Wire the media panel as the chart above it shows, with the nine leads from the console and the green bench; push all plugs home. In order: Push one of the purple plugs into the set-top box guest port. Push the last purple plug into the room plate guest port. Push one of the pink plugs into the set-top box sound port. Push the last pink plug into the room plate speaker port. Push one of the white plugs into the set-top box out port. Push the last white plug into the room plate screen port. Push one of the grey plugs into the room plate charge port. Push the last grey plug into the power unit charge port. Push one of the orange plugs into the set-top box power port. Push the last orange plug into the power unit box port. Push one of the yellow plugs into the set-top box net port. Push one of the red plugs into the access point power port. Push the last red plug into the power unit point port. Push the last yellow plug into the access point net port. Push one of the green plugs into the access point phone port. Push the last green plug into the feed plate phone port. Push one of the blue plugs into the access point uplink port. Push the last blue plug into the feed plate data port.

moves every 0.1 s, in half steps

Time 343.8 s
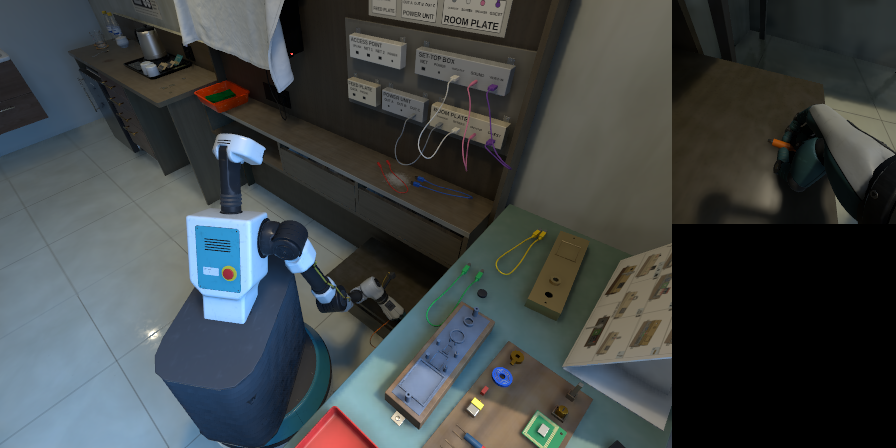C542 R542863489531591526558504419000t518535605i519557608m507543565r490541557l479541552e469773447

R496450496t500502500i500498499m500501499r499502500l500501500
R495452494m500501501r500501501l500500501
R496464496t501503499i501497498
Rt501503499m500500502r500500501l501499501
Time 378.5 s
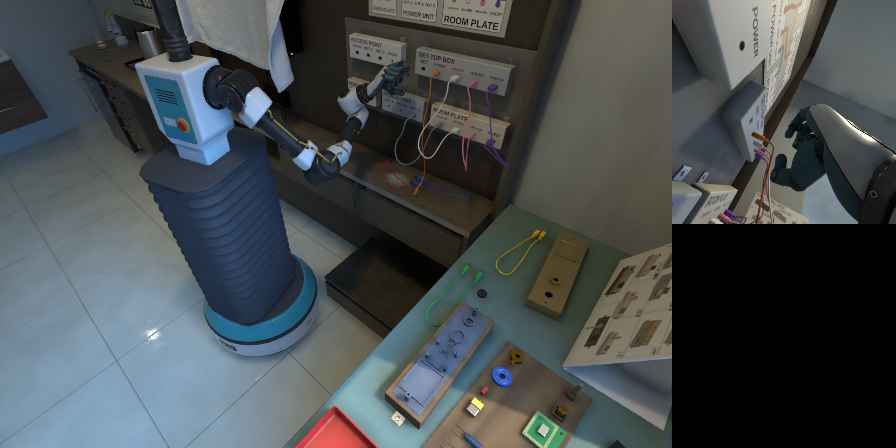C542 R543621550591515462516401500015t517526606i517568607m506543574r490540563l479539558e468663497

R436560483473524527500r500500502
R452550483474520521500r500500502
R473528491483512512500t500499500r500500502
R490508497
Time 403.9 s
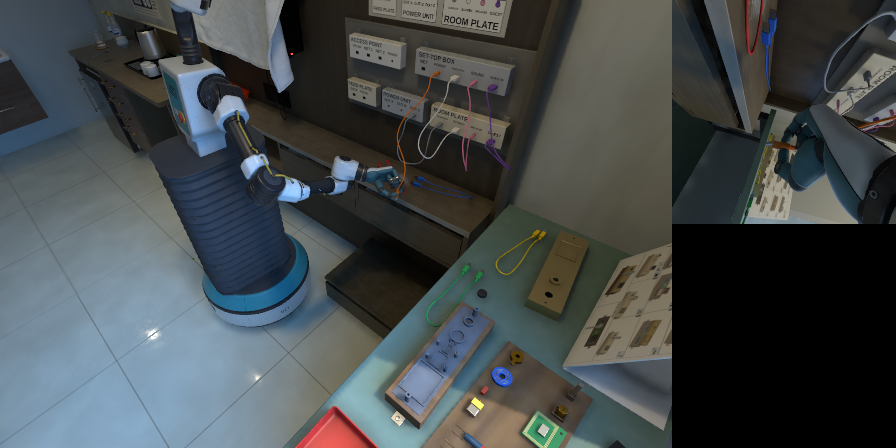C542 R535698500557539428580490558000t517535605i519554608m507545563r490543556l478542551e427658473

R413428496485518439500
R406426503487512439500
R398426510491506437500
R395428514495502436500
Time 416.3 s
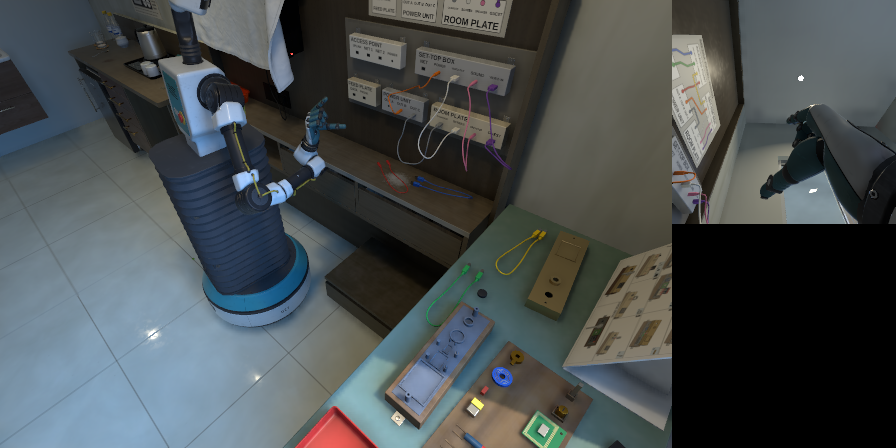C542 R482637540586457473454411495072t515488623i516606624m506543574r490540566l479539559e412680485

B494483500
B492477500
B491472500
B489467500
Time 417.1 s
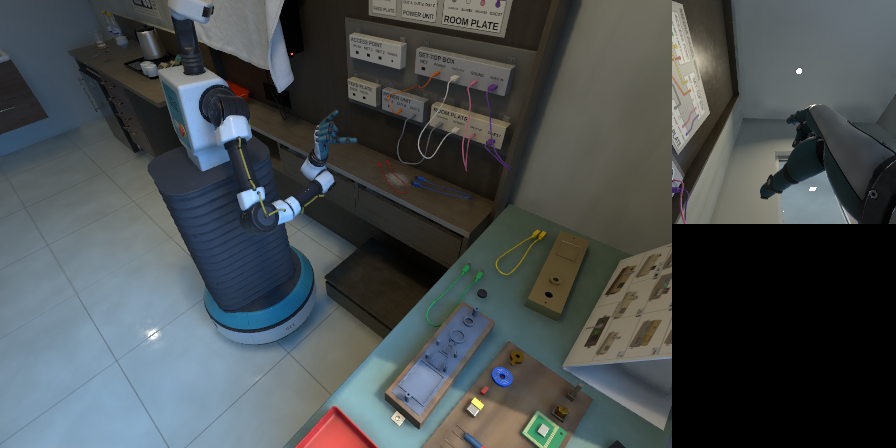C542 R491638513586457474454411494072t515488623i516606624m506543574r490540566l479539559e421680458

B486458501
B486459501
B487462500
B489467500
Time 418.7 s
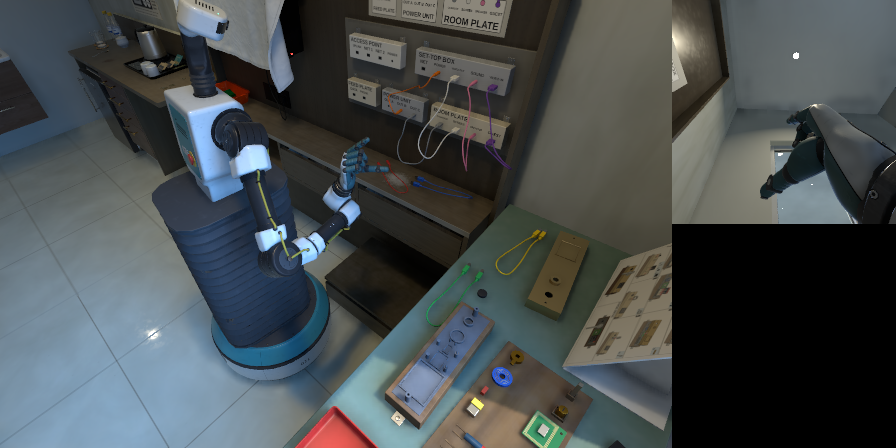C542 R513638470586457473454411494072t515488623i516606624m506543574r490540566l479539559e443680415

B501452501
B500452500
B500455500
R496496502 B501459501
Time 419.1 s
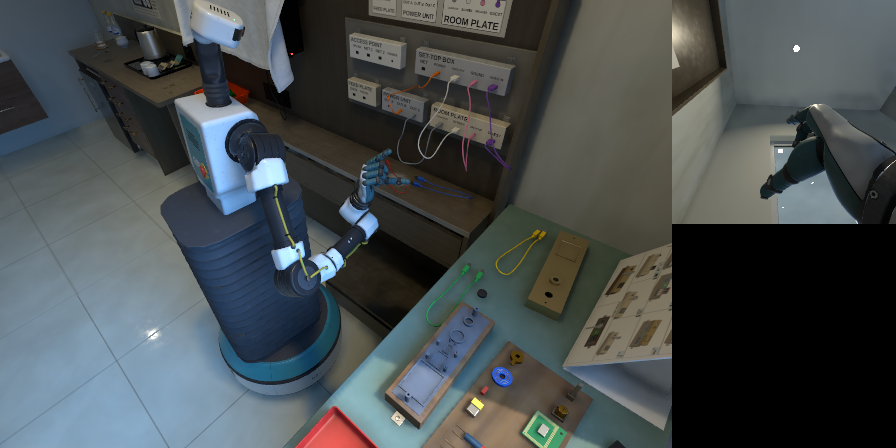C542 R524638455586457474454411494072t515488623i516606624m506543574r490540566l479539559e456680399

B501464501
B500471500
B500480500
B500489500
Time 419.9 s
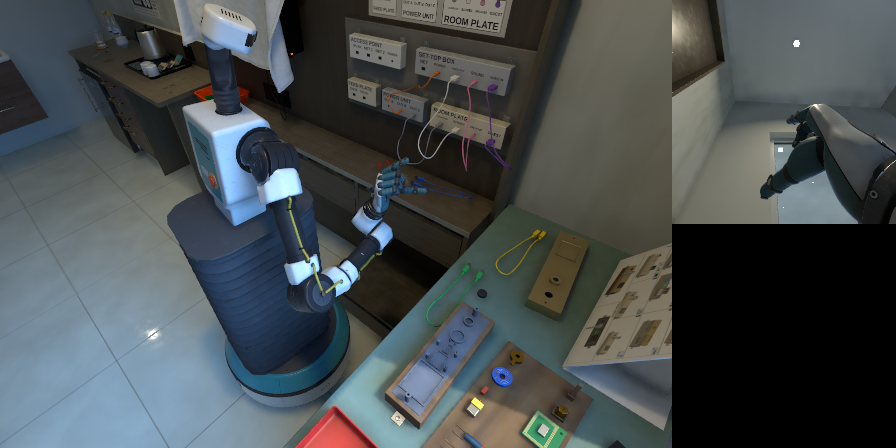C542 R534637444586457474454412494072t515488623i516606624m506543574r490540566l479539559e465681389

hold
hold
hold
hold
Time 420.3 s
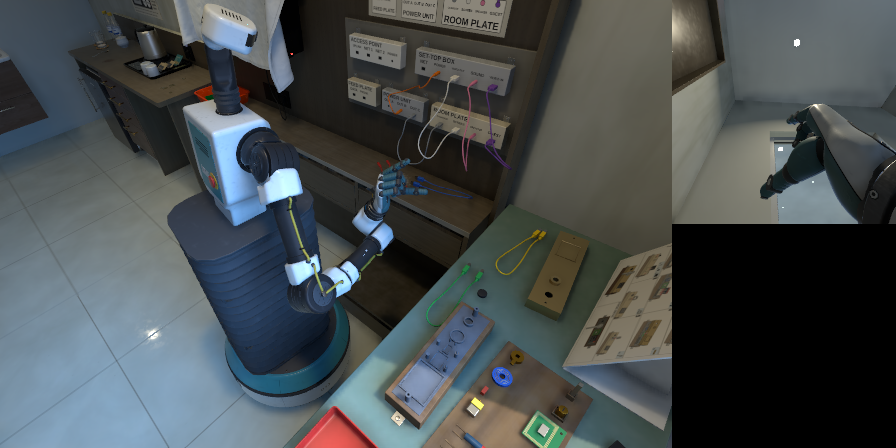C542 R534638443586457474454411494072t515488623i516606624m506543574r490540566l479539559e465680388

R498502502
R500518502e504512496
R500536502e506528495
R500550504498500502500e506540495
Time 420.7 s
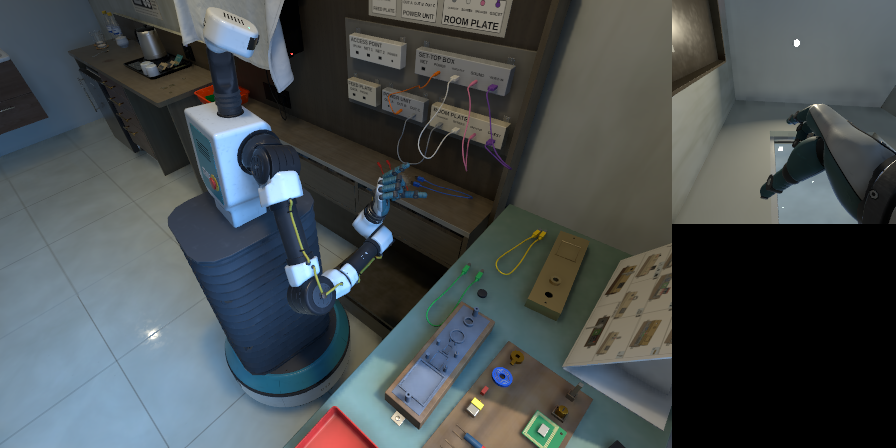C542 R534642443586457474454411494072t515488623i516606624m506543574r490540566l479539559e465683389

R500552504e506540495
R498546502500500500500e509538495
R498538500e515534492
R498526500e523526487
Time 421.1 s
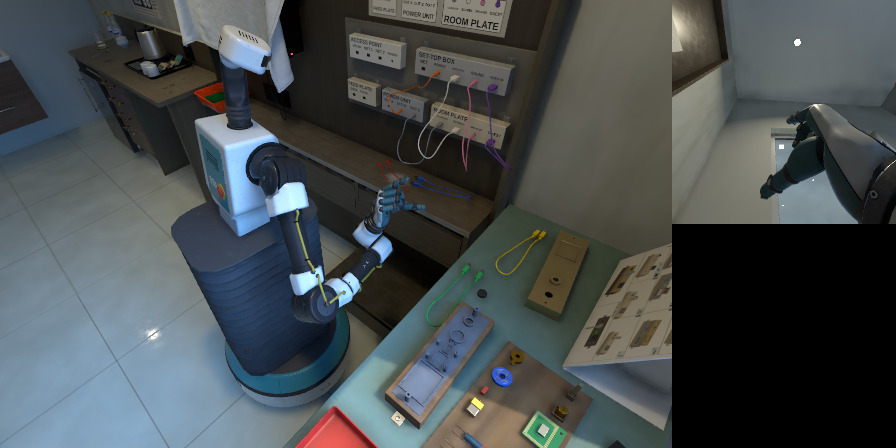C542 R535651443587458474455411494072t515488623i516606624m506543574r490540566l479539559e466692388

R496510500502500498500e519514490
R496496500
hold
hold
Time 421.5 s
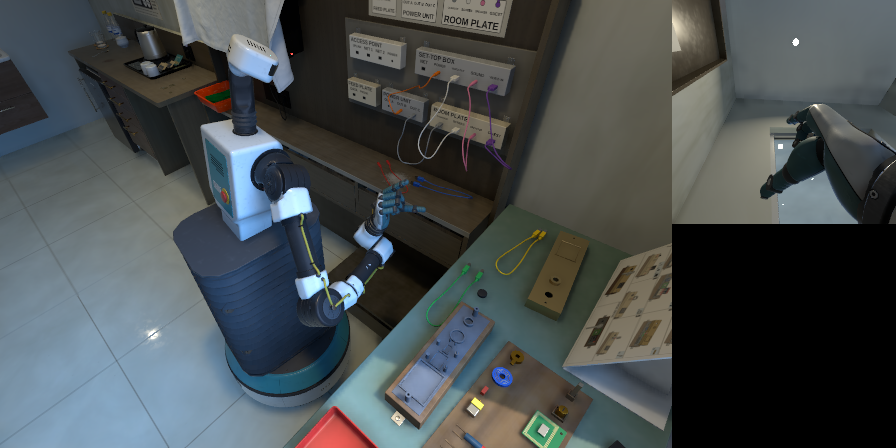C542 R534653443586457474454412493072t515488623i516606624m506543574r490540566l479539559e469693386

hold
hold
R528508495507500511500t500512502i499490502
R559516489517500522500t500513502i499489502
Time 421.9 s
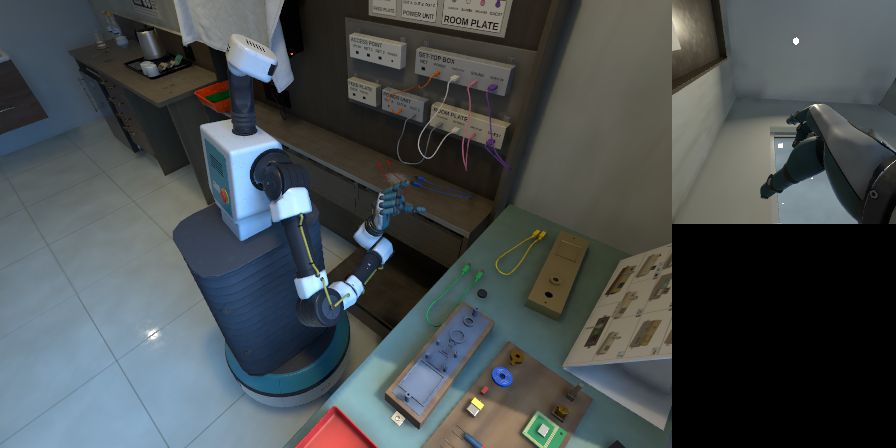C542 R536654443587460473456410492068t515490624i515603625m506543574r490540566l479539559e469694387

R587524482524498532500t500513501i500487501
R602530478531498539500i500489500
R608536478537496542500i500490500
R608540480541494542500t500501498i500490500
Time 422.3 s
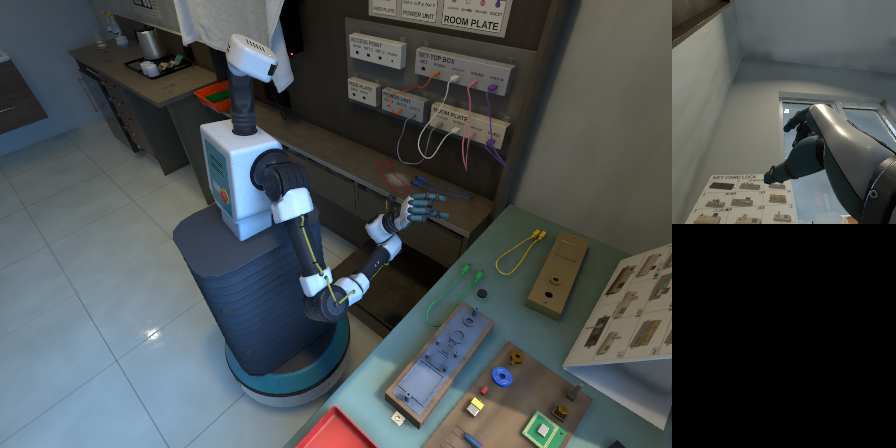C542 R557662438594489469480406472046t515504626i515586626m506543574r490540566l479539559e472699394

R604544480541492542500t500502498i500490500
R603544482543492541500t500508499i500490499
R599544485543494543500t500511500i500489500
R595542487543494543500t500511500i500495500
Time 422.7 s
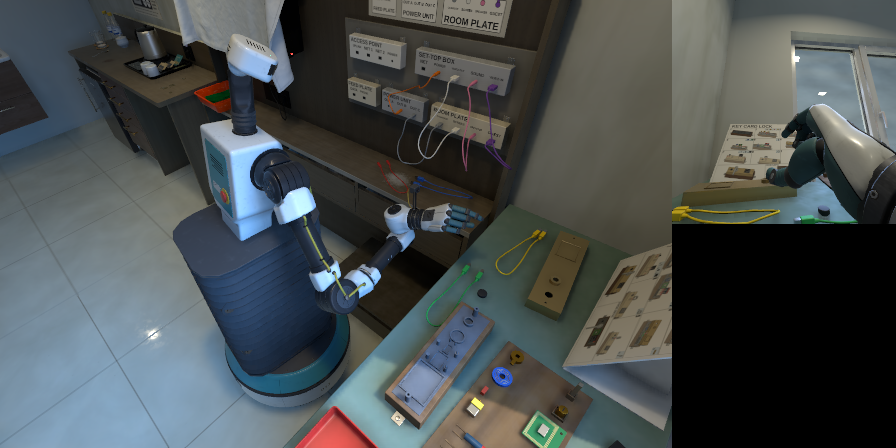C542 R578673435594524476508417445033t515511624i515574625m506543574r490540566l479539559e480701402

R593538487541494544500t500511500i500495500
R591530490539494546500t500510500
R589524488536494548500t500502500i500493499
R589520488534494550500t501512497i502483496m500500498r500501498l500500498
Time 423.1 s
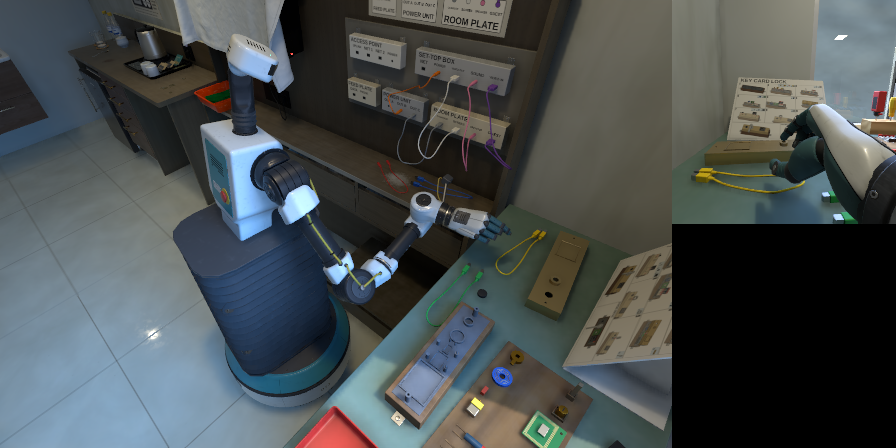C542 R597682433581557491533442426019t515522624i515569625m506543574r490540566l479539559e492697407

R592518492532494551500t500504499i500496499m501500500r500501500l500500499
R593520503532492549500t501516497i502489497m500500498r500500498l500500499
R589522524535488542500t499497501i498510502m500500501r500500501l500500501
R584524545540486534500
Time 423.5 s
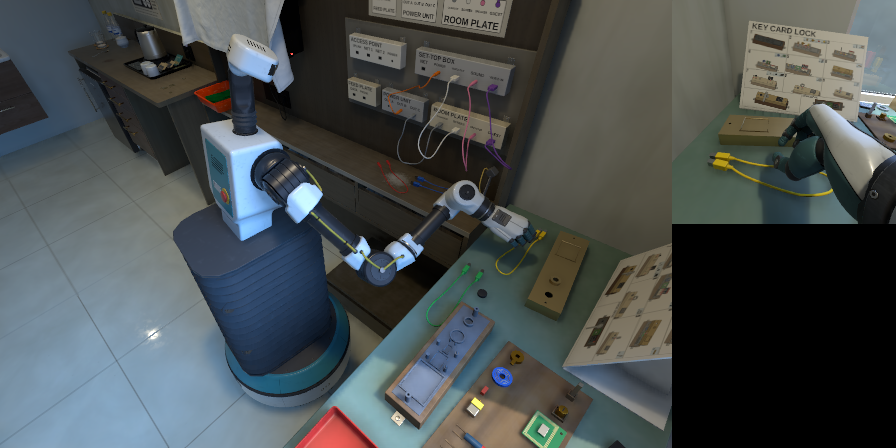C542 R616688434558581512552475419003t516533623i517559623m506543573r490540565l479539558e508690418

R567522559537486522500t499492502i498510502
R549516559530488515500
R524506537517492506500
R506498515
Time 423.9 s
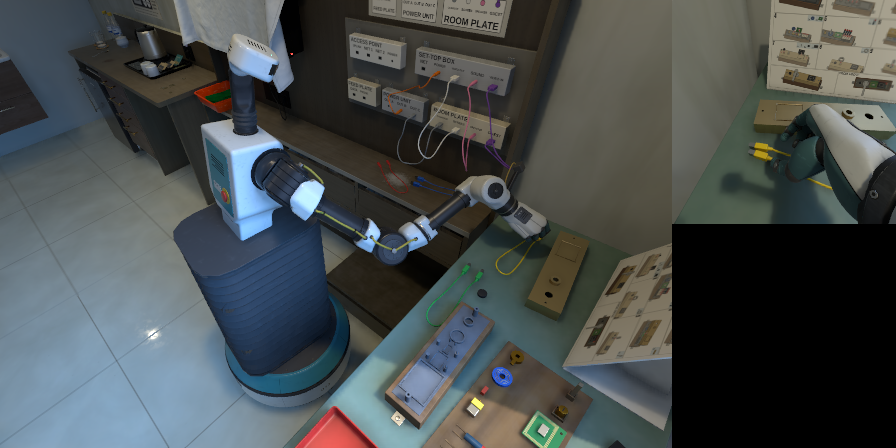C542 R626692445546582533560498420016t515525624i515568625m506543574r490540566l478539559e516685431

hold
hold
hold
R496506502t500505499i500497499
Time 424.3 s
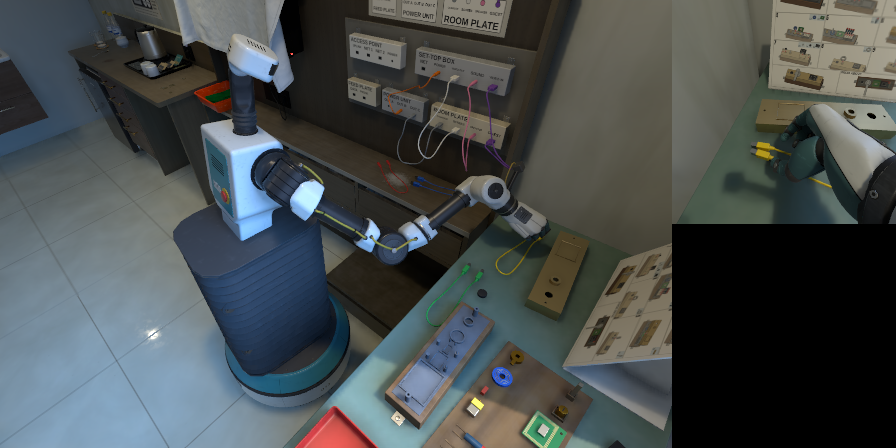C542 R627692446546582534561499421016t515525624i515568625m506543574r490540566l478539559e516685431

R494518505502498502500t501516496i502486496m500500498r500500498l501500499
R493528509t501506499i501496499m500501500r500499500l501500500
R495528511t502515496i502487497m500500498r500500498l500500499
R499528512t500499501i499502501m500500501r500500501l500500501
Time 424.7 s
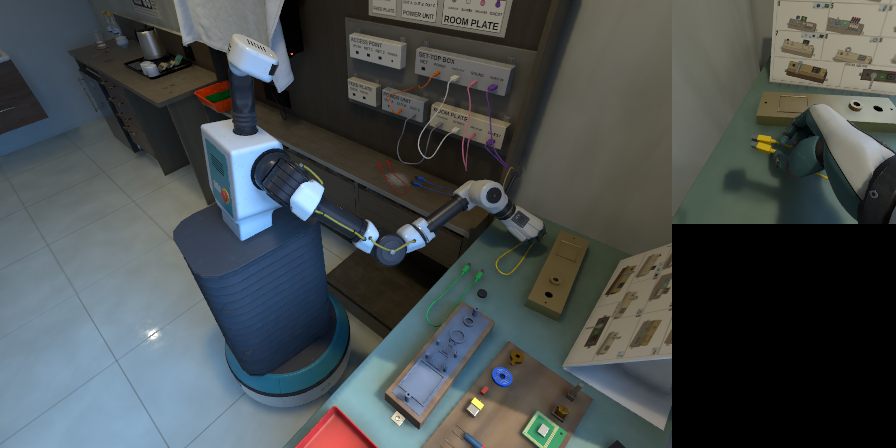C542 R626697447545582535562500421002t516535622i516560623m506544573r490540565l479539559e515687431

R505524511t501511497i501490497m500500499r500501498l500500499
R507516511t498489503i498509503m500500502r500500502l500500501
R507510507t499490503r500500501
R506504501
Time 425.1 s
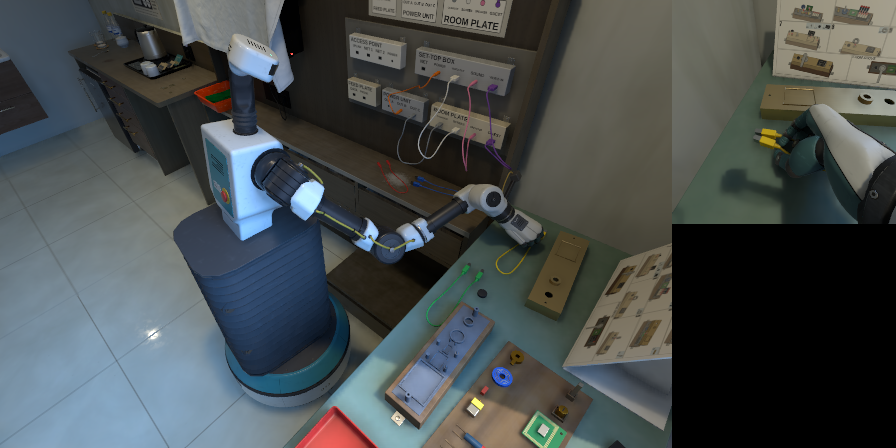C542 R628702449545582535562500421000t515536623i516559624m506543573r490540565l479539559e515688434

R507498495
R509496495t500498500
R510496497
R506496501t499499500
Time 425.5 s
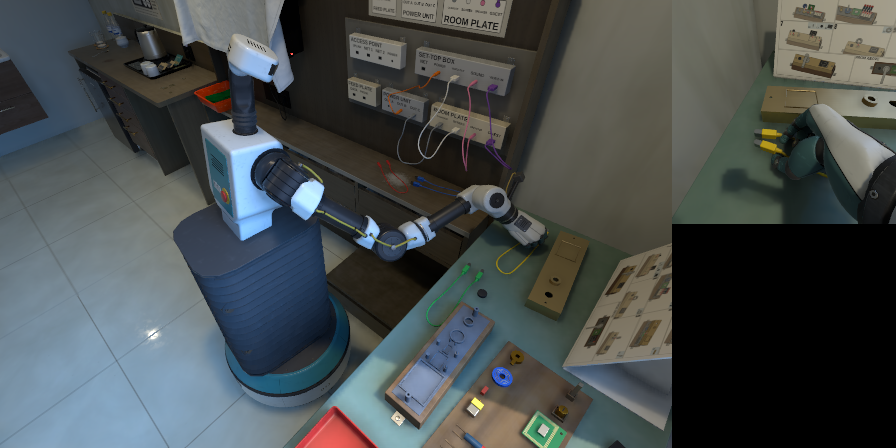C542 R630703448545582535562500421010t516529625i515564625m506544574r490540566l478539560e516686435

R505496506t499499500
R503496510
R503498512
hold
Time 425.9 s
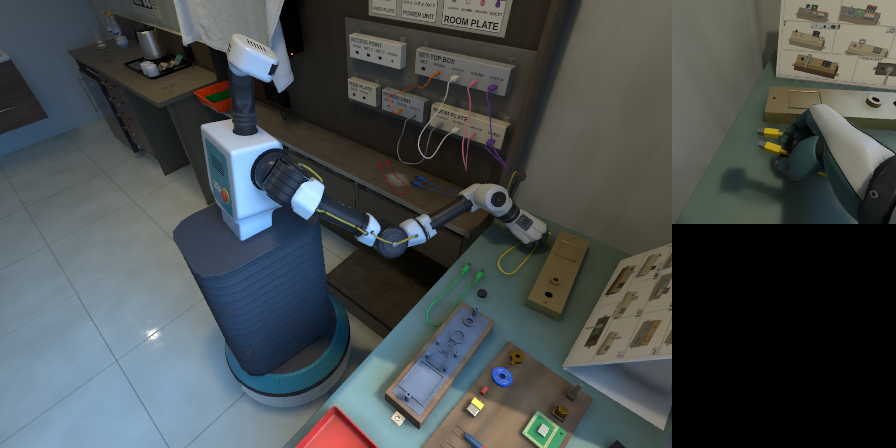C542 R631703450545582535562500421010t515528624i515564625m506544574r490540566l478539560e517685438

R498498504
hold
hold
Rt500505500i501495500
hold
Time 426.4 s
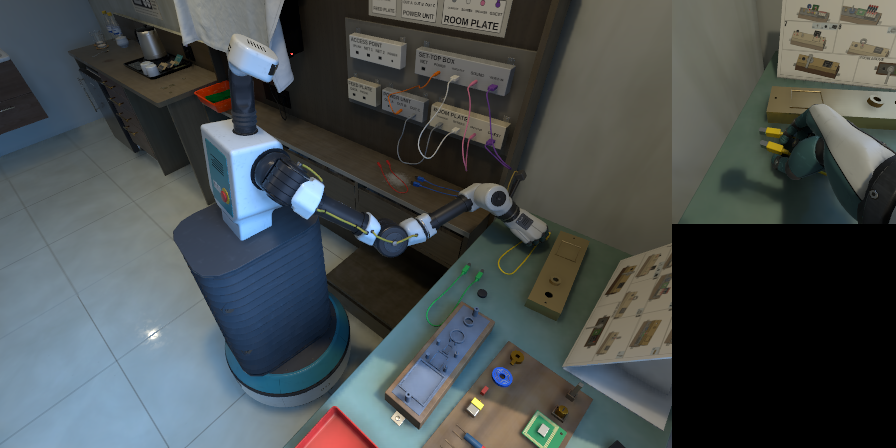C542 R632703450545582535562500421009t515529624i515564626m506544574r490540566l478539560e517685438

Rt500505500i501495500
Rt499505500i500495500
Rt499505500i500495500
Rt499503500i500498500
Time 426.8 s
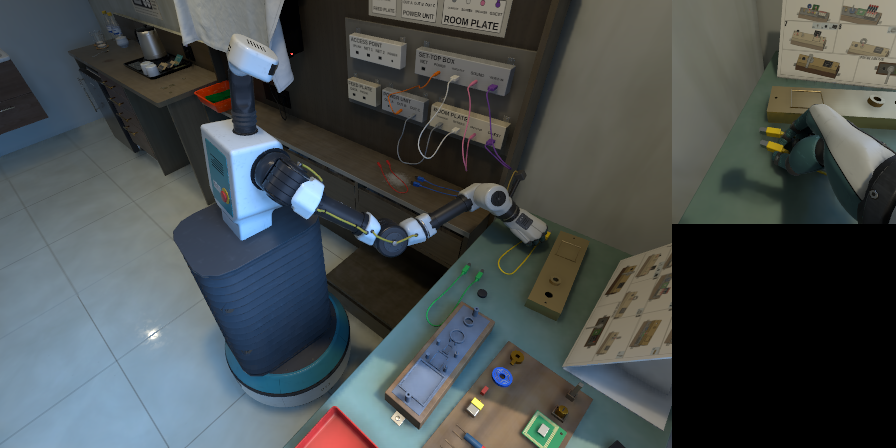C542 R632703450545582535562500421002t516534625i516558626m506543574r490540566l478539560e517685438

Rt499505498i501495498m500500499
Rt500509497i502491497m500500497r500500498l501500498
Rt500512495i502488495r500500497
Rt500512496m500500497l501501497
R496492500t500512496m500500497r500500497
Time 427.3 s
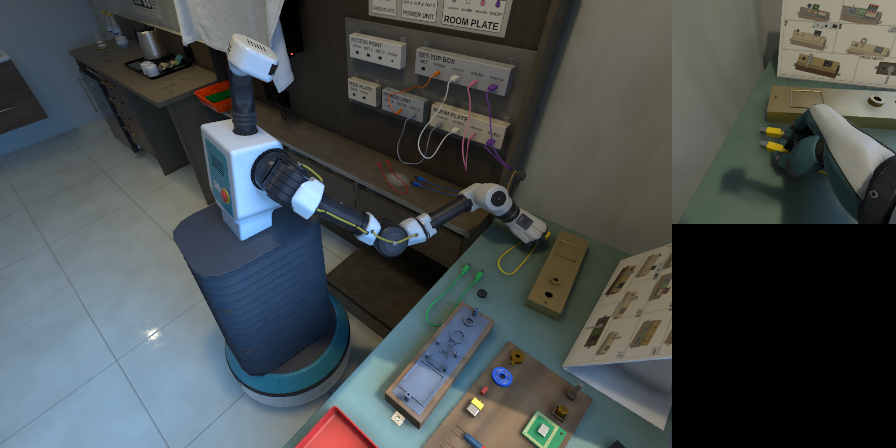C542 R632703450545582535562500421001t516535624i516557625m506544572r490540564l479539558e517685438

R496484500t500511497i502490497m500500497r500500497l501500498
R496470498t500510497i502491497m500500497l500500498
R494454497t500506499i501494499m500500497r500500497l500500498
R491448495m500500497l500500498
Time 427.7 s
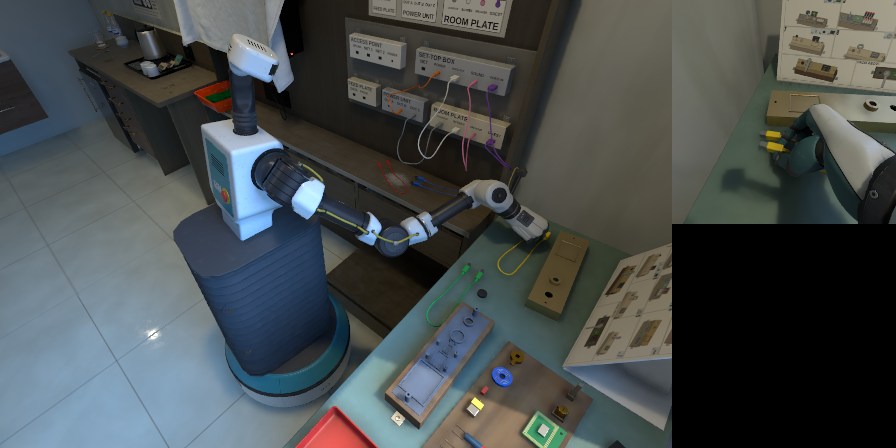C542 R631700450545582535562500421001t515535624i517557625m506544568r490540561l479540555e518684438

R491450495i500494498r500501499l500501499
R494464497
R496480498
hold
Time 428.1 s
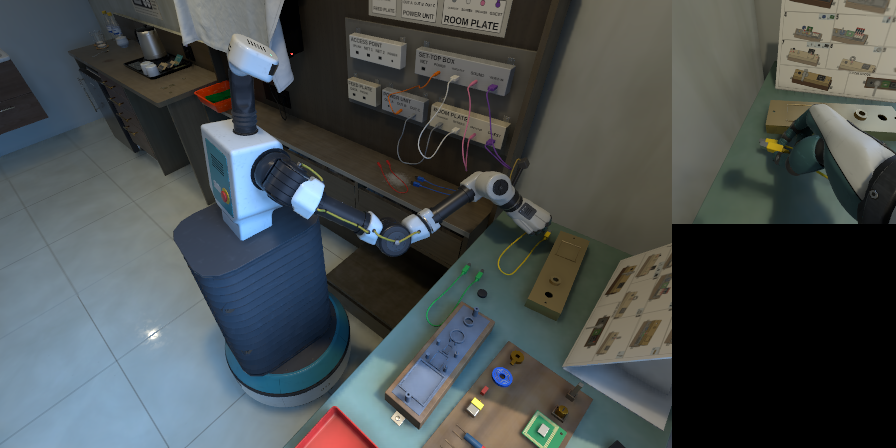C542 R630692449545582535562500421001t515534625i516557626m507544566r490541559l479541554e519683437

hold
Rm500500501
hold
hold
R496494500
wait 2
R496496498
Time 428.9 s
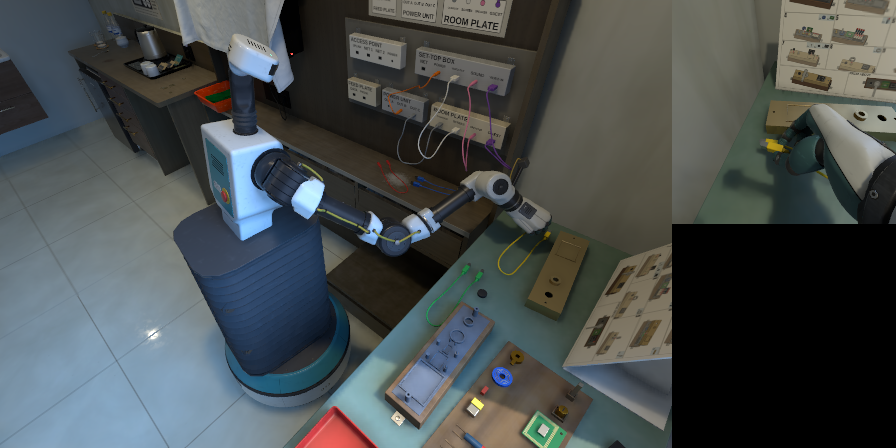C542 R630692449545582535562500421001t515534625i516557626m507544567r490541559l479541554e519683437

hold
R496496500
R498490500t502507498
R499462492495496494500t502508498i501493498m500500499
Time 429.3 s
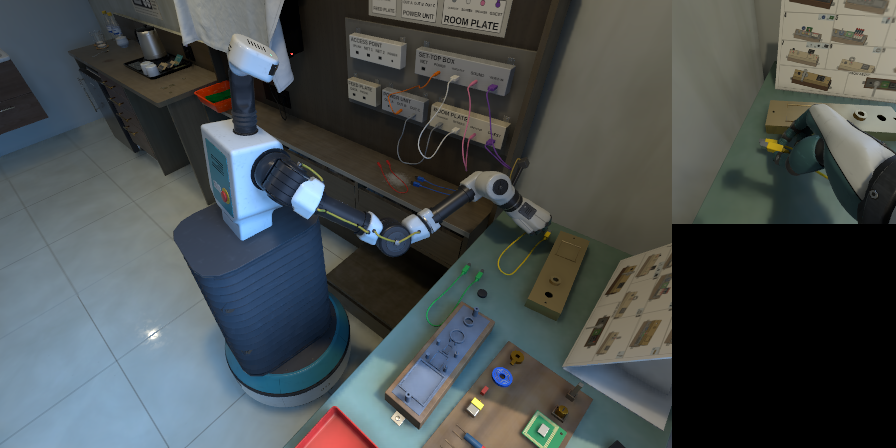C542 R630692449545582535562500421001t515534625i516557626m507544567r490541559l479541554e519683436

R502430484491492489500r499501499l500500499
R503398473484488486500
R502378468480488482500i501492498m500501499r500501499
R500370464476488481500
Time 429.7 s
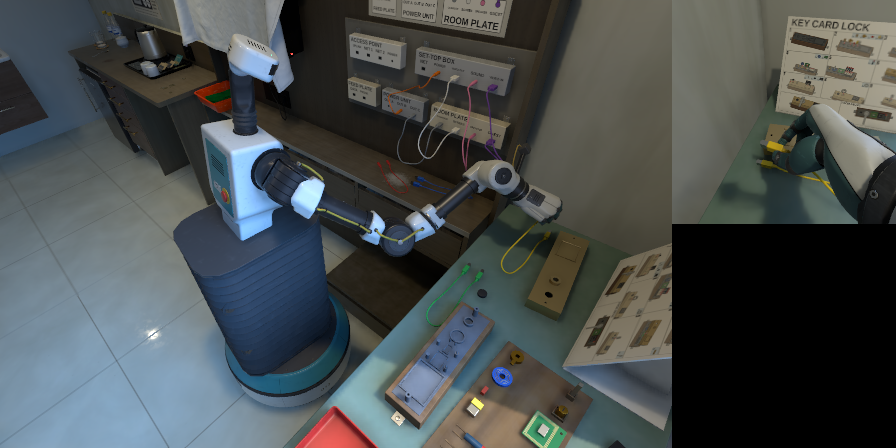C542 R632673444550581530566486427001t516535625i516558626m507544566r490542558l478541553e521678433

R494368462476488481500
R490368461474486481500
R483372460472488481500
R481376458466488482500
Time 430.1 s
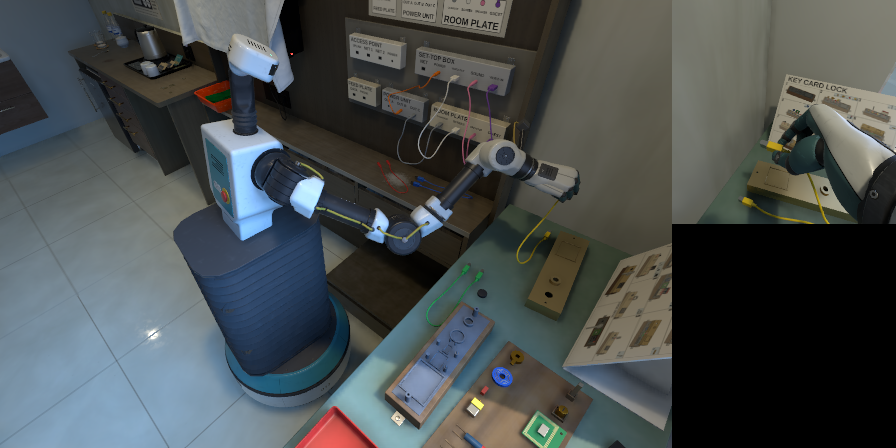C542 R631651437558579522569467436001t516535625i516558626m507545565r490542558l478541553e524671427

R479378460462490484500
R476378468458494483500
R471378477458500483500t500509497i501491497m500500499r500500499
R462378484462506480500t500510496i502490496r500501498l500501499
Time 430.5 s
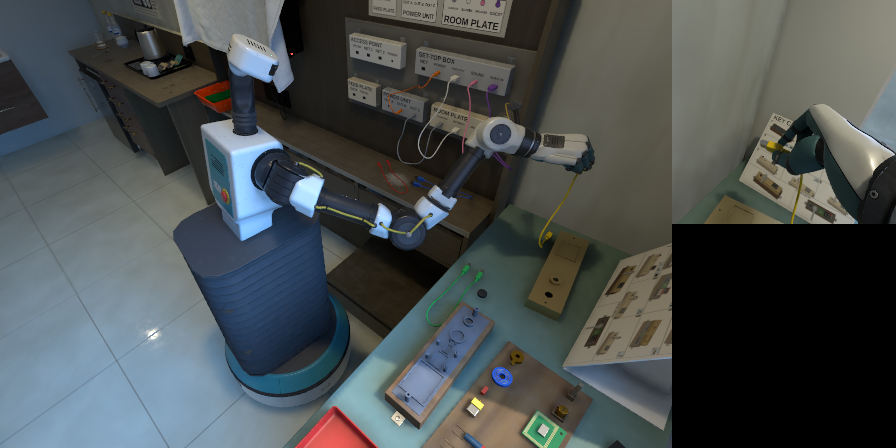C542 R627623428567574501566441454001t516535625i516557626m507545565r490542558l478541553e527663426

R454378485467512480500t500508497i501492497
R444380482471514479500
R437384477474516481500t500508498
R430388472476518481500
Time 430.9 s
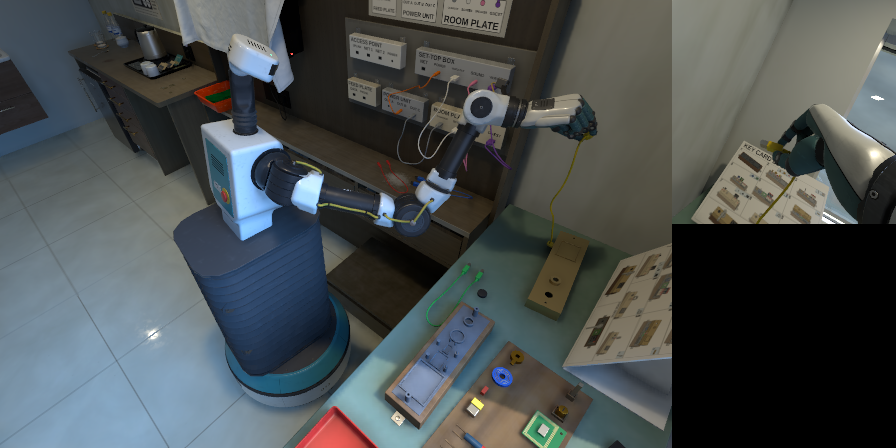C542 R618601424575564482555425463001t516535624i516557626m507545564r490543557l478542552e530657432

R424394468478518482500t500509498
R418400467480520484500t500508498
R413404464482522484500r500500501
R409412462484522486500t500509497
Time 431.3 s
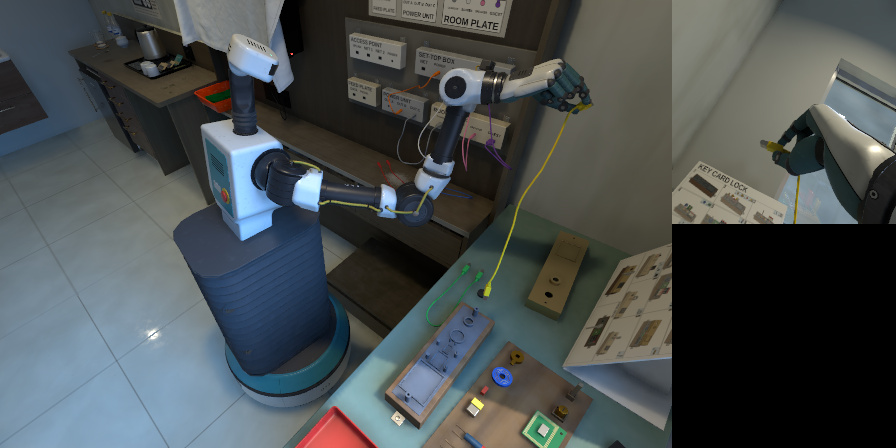C542 R601578415578549460538413469001t516535625i516557626m507545564r490543557l478542552e532651435

R409418460486522485500t500508498r499500500
R415432463488520487500
R430448472491518491500
R458468483
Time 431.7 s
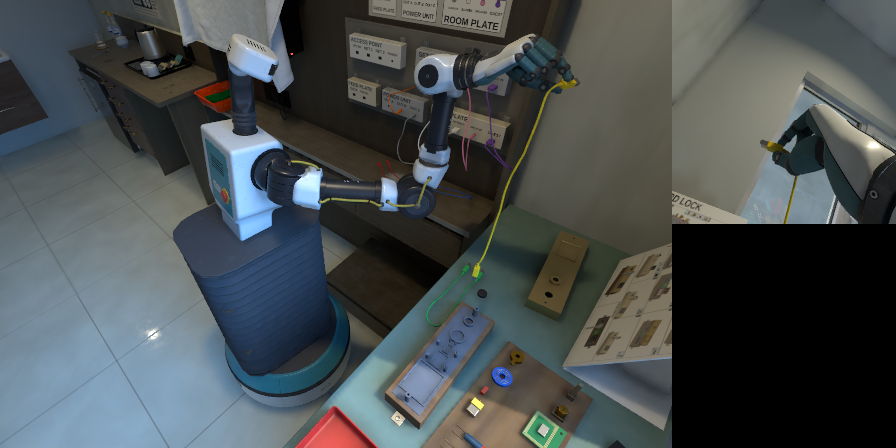C542 R584564407575538446527408472002t516534625i516557626m507545564r489543557l478542552e533645436

R483486494498504498500
Ri501493498
hold
hold
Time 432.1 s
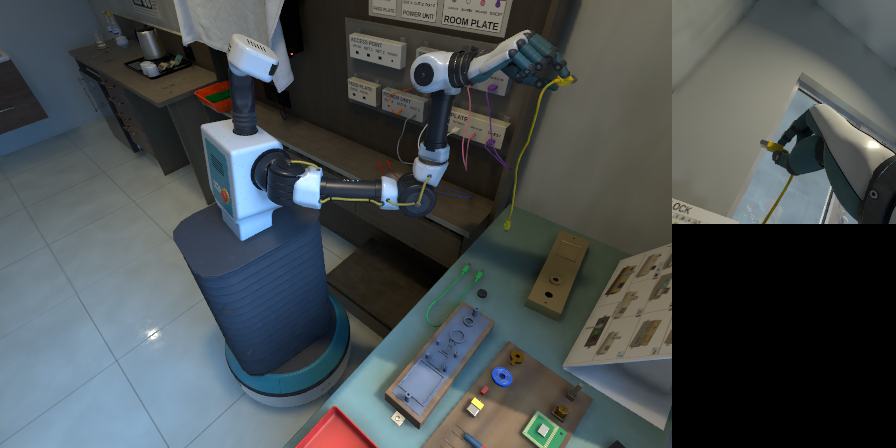C542 R583563406574537444526407472001t516535625i516557626m507545564r489543557l478542552e533645436

hold
hold
hold
hold
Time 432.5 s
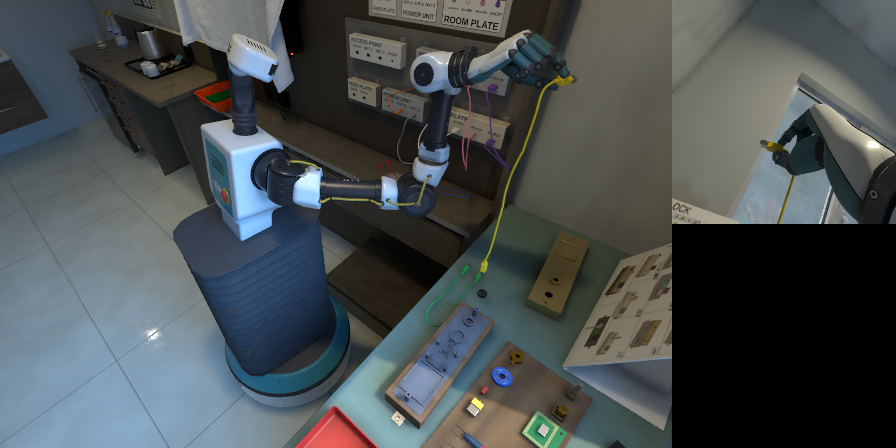C542 R582563406574537444526407472001t516535625i516557626m507545564r489543557l478542552e533645436

hold
hold
hold
hold
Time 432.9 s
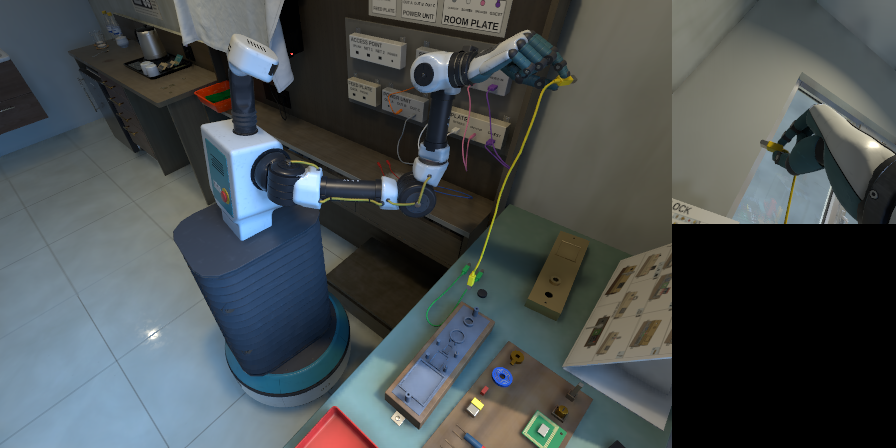C542 R582563406574537444526407472001t516535625i516557626m507545564r489543557l478542552e533645436

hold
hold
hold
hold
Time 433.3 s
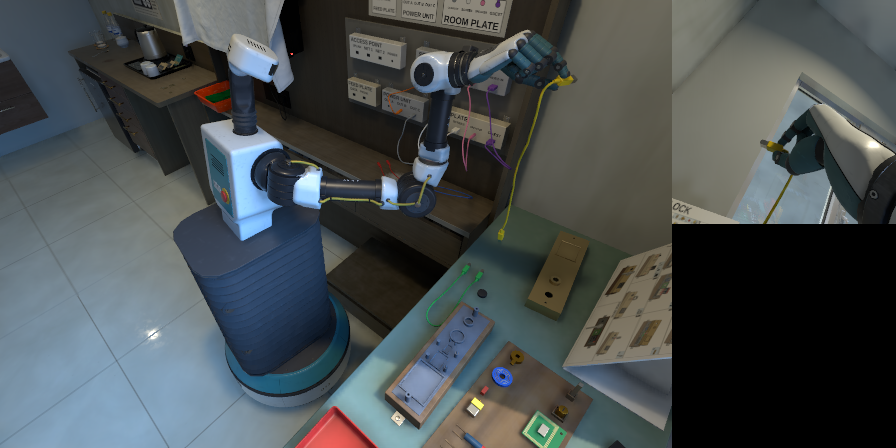C542 R582563406574537444526407472001t516535625i516557626m507545564r489543557l478542552e533645436

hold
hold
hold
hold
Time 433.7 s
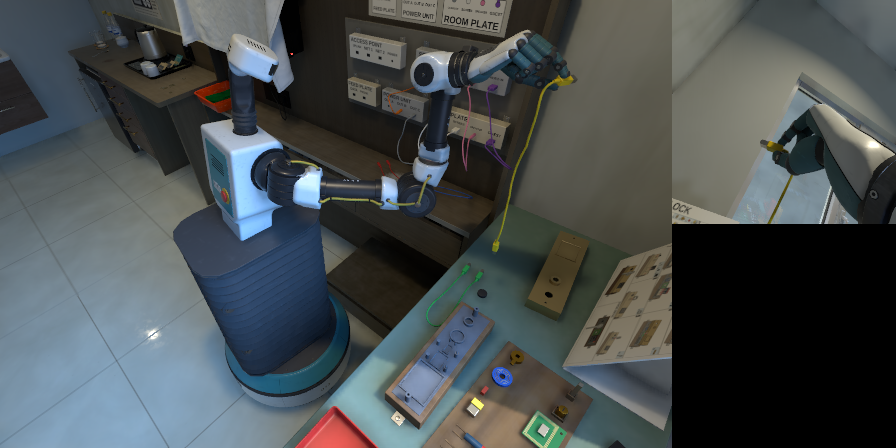C542 R582563406574537444526407472001t516535625i516557626m507545564r489543557l478542552e533645436

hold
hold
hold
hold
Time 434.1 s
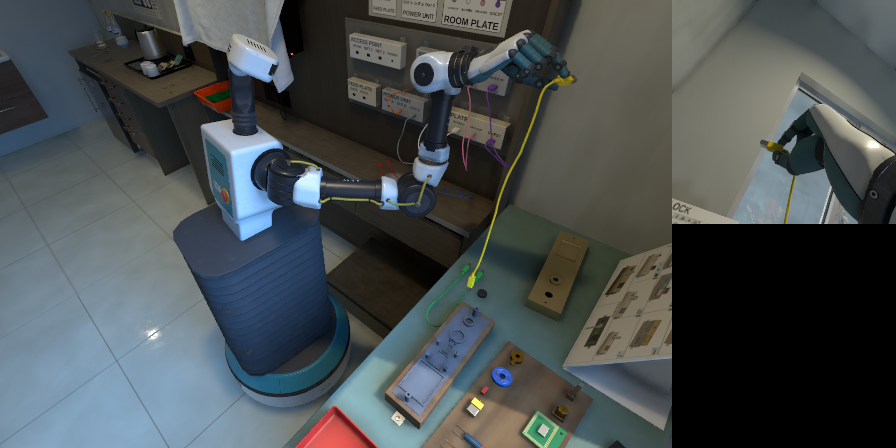C542 R582563406574537444526407472001t516535625i516557626m507545564r489543557l478542552e533645436

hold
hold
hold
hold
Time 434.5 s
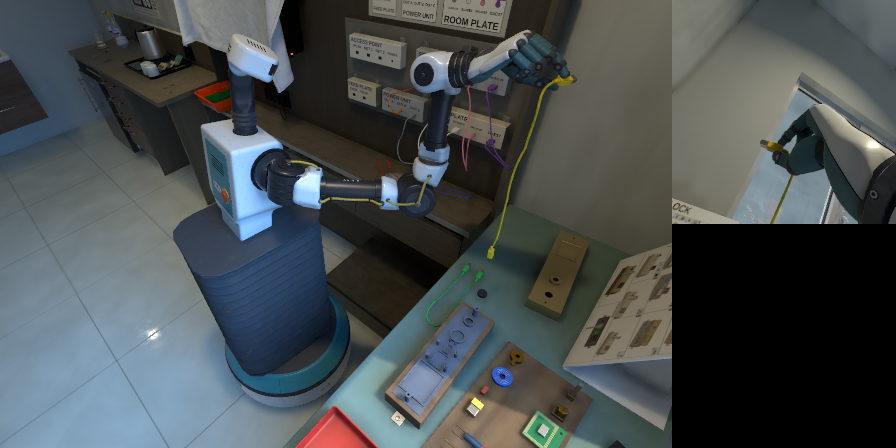C542 R582563406574537444526407472001t516535625i516557626m507545564r489543557l478542552e533645436

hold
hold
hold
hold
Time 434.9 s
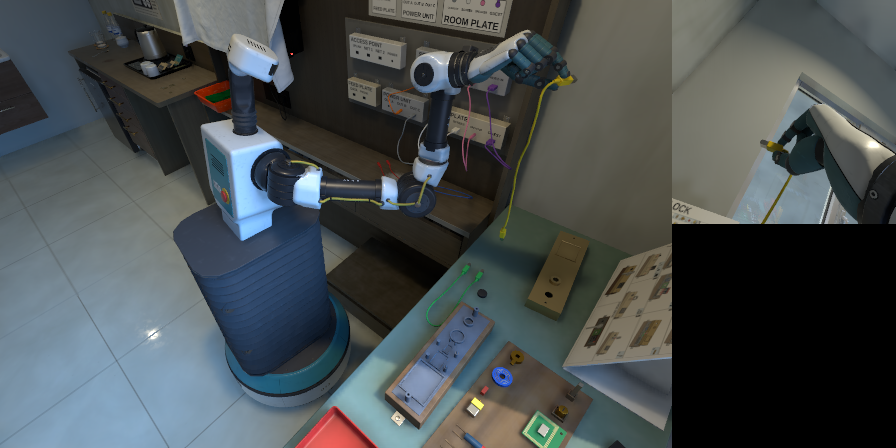C542 R582563406574537444526407472001t516535625i516557626m507545564r489543557l478542552e533645436

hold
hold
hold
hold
